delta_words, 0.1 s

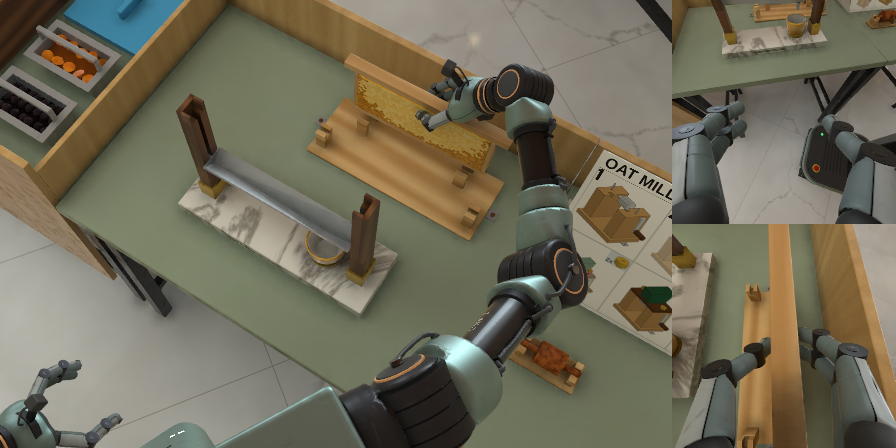R 171 1185 751, -54 77 35, 53 -1 85, 21, tips 0 -19 145, 12 19 147, -12 19 147. L -374 1169 222, 54 62 56, 70 4 -71, 86, tips 0 52 145, 12 -51 147, -12 -50 147. Base. Camera 1365, 0 92 40, 100 0 0

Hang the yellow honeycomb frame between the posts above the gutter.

R left 1 up 4 near 1 tipaway 0 close 15t500526487i500478491m500480492 L near 1 tipaway 0 open 1t500500500i500500500m500500500 B500500500
